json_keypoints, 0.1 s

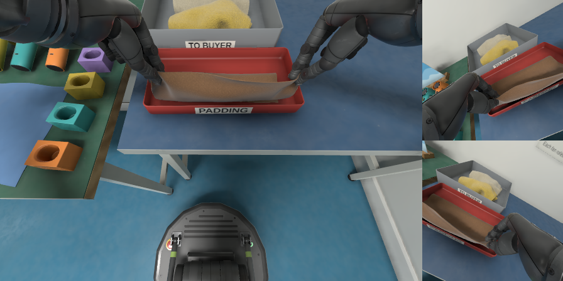R 463 -155 893, 0 21 -98, 100 1 0, 0, tips 14 39 125, 24 47 125, 7 48 125, -10 43 56, -22 42 51. L 462 96 892, 0 -21 -98, -100 -2 0, 0, tips 16 -42 124, 24 -49 125, 6 -45 124, -10 -43 56, -22 -42 51. Base. Head 0 45. Camera 255 0 1086, 39 0 -92, 0 -100 0
{"right": {"points": [462.9, -180.8, 1010.0, 453.1, -155.5, 892.6, 473.1, -155.3, 892.7], "thumb": [13.7, 39.2, 124.8], "index": [23.9, 47.0, 124.6], "middle": [6.6, 48.4, 125.2], "ring": [-10.2, 43.4, 55.8], "little": [-21.9, 42.1, 50.9]}, "left": {"points": [461.2, 121.2, 1008.9, 451.7, 95.8, 891.6, 471.7, 96.1, 891.6], "thumb": [16.1, -42.1, 124.4], "index": [24.4, -49.4, 125.5], "middle": [5.7, -45.0, 123.8], "ring": [-10.0, -43.2, 56.1], "little": [-21.8, -41.5, 50.9]}, "base": [0.0, 0.0, 0.000], "head": [-0.002, 0.784]}

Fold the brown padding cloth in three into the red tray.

{"right": {"points": [460.2, -180.9, 1006.6, 450.0, -155.7, 889.2, 470.0, -155.5, 889.3], "thumb": [20.2, 75.5, 106.1], "index": [17.8, 31.4, 116.5], "middle": [3.7, 31.3, 114.9], "ring": [-10.3, 43.7, 55.6], "little": [-21.4, 41.8, 51.4]}, "left": {"points": [458.4, 120.8, 1005.3, 448.2, 95.6, 888.0, 468.6, 95.9, 888.0], "thumb": [20.6, -80.0, 101.6], "index": [17.3, -29.7, 115.5], "middle": [3.8, -28.7, 113.1], "ring": [-10.1, -43.4, 56.0], "little": [-21.1, -40.7, 51.6]}, "base": [0.0, -0.1, 0.000]}
